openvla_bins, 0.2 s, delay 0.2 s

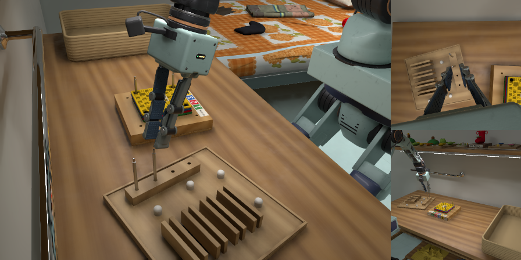R -66 4 571, -29 89 36, -63 -46 63, 24. Camera 459, 3 -82 -57

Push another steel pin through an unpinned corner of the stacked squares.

128 128 128 128 128 128 44
